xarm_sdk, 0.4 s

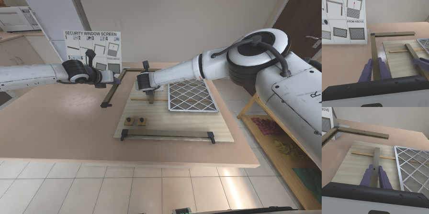R 696 -6 934, 76 -9 -65, -12 -99 0, 23. L 710 203 980, 75 -18 -64, -12 -98 13, 23. Base. Head -5 45. Camera 151 -7 1316, 70 -6 -71, -9 -100 0
right.set_servo_cartesian([695.7, -6.2, 933.8, -179.9, -49.7, -7.0])
right.set_gripper_position(154)
left.set_servo_cartesian([709.6, 203.1, 979.8, 168.5, -49.4, 1.6])
left.set_gripper_position(154)
base.move(0.0, 0.0, 0.0)
head.move(-5.0, 45.0)

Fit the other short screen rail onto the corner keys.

right.set_servo_cartesian([673.8, 2.4, 974.0, -180.8, -49.0, 3.8])
right.set_gripper_position(1)
left.set_servo_cartesian([704.9, 208.6, 980.3, 168.2, -49.7, 1.8])
left.set_gripper_position(1)
head.move(-4.8, 45.0)
